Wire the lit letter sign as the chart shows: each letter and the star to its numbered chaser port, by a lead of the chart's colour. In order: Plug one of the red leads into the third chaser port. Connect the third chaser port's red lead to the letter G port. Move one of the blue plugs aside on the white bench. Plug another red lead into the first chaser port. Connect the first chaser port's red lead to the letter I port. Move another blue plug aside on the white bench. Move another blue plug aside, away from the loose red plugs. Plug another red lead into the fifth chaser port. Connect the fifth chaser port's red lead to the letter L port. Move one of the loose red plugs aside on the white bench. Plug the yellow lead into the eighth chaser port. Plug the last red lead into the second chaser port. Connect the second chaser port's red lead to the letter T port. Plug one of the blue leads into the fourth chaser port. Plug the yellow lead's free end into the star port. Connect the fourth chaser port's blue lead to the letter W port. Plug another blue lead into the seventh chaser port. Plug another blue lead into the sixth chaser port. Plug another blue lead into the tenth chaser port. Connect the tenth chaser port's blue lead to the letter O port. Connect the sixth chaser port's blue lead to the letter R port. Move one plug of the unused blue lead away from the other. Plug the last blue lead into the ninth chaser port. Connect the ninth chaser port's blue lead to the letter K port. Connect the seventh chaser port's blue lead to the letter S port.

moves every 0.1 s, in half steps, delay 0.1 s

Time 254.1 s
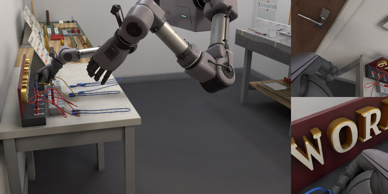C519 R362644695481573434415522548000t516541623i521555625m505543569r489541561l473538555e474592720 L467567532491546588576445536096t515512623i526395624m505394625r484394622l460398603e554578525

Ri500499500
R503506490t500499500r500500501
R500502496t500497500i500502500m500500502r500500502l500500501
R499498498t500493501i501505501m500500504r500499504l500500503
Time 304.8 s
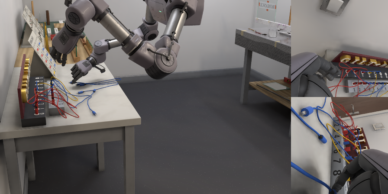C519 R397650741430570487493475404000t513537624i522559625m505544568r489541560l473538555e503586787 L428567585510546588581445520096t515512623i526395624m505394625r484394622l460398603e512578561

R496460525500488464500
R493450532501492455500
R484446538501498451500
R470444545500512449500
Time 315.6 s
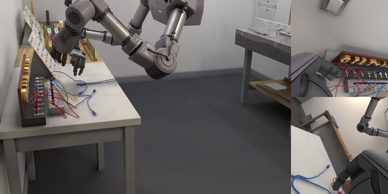C519 R409630714486583446563465430009t515529624i522564626m505543574r489540566l473537560e476593768 L428567585510546588581445520096t515512623i526395624m505394625r484394622l460398603e512578561

R511560496485480523500
R508554499488484519500
R504546500492486514500
R503538501493490511500
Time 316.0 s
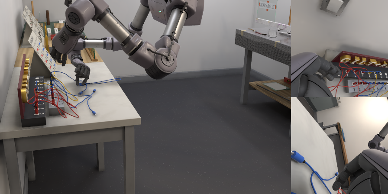C519 R412644712482571432581472449009t515529624i522564626m505543574r489540566l473537560e476596762 L428567585510546588581445520096t515512623i526395624m505394625r484394622l460398603e512578561

R500522500
hold
hold
hold
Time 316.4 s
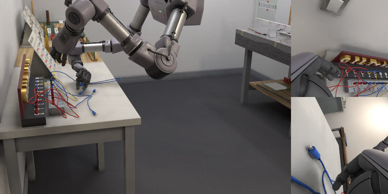C519 R413649712482568429585474453009t515529624i522564626m505543574r489540566l473537560e475597759 L428567585510546588581445520096t515512623i526395624m505394625r484394622l460398603e512578561

hold
hold
R499500503
hold
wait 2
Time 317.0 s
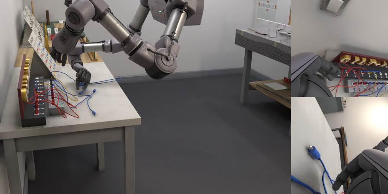C519 R413649712482568429584474453009t515529624i522564626m505543574r489540566l473537560e475596760 L428567585510546588581445520096t515512623i526395624m505394625r484394622l460398603e512578561

R500510500
R498520501501498502500
R499526498
R499528498
R500524500
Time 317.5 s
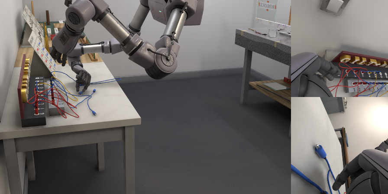C519 R412653712482568429585475454009t515529624i522564626m505543574r489540566l473537560e473597757 L428567585510546588581445520096t515512623i526395624m505394625r484394622l460398603e512578561

R500518500
R501512497500500500500t501498501
Rt502496501
Rt504494502
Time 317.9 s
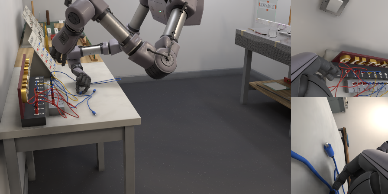C519 R412656713481568429585475454006t512533623i522564626m505543574r489540566l473537560e472597756 L428567586510546588581445520096t515512623i526395624m505394625r484394622l460398603e512578561

hold
Rt504497502i500498500
Rt503501501i499494500
Rt503502501
Rt503503501i499493500
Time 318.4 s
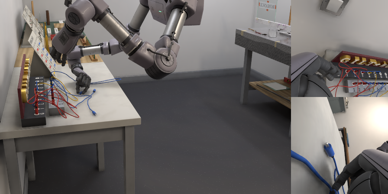C519 R412656713481568429585476454004t512533624i522562626m505543574r489540566l473537560e472597756 L428567586510546588581445520096t515512623i526395624m505394625r484394622l460398603e512578561

Rt503504500i499492499
Rt503506500i499491499
Rt502503500
Rt502505498i499491496l500500499
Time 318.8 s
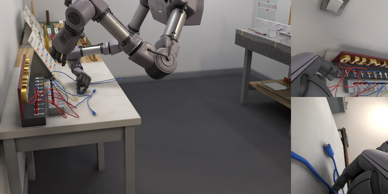C519 R412655713482568429585475454000t513536625i521558628m505543574r489540566l473537560e472597756 L428567586510546588581445520096t515512623i526395624m505394625r484394622l460398603e512578561

Rt503509497i499487495m500500497r500501498l500500498
R501500497t503512496i498484493r500500497l500500497
R499490498m500500497r500500497
R499476498t503512496m500500497r500500497l500500498
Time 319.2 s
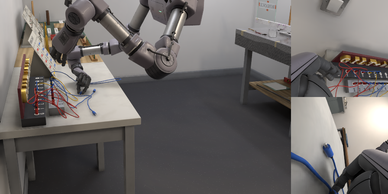C519 R412655712482568429585475454000t513536624i521557626m505544571r489540563l473537557e472597756 L428567585510546588581445520096t515512623i526395624m505394625r484394622l460398603e512578561

R500466500t503509497i499489496m500500497r500500497l500500498
R501476502t503506499i500493498m500500497r500500497l500500498
Rt503507498m500500497r500501498l500501498
hold
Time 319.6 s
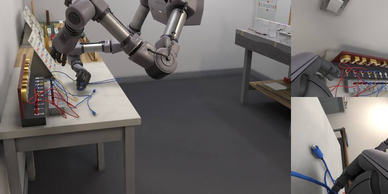C519 R412650713482569430585475454000t513535624i521557626m505544568r489540560l473537555e474597759 L428567585510546588581445520096t515512623i526395624m505394625r484394622l460398603e512578561

Rl500501499
R500498500
R501486497500500496500t501506499m500500501r500500501
R505470496501498491500l500500501
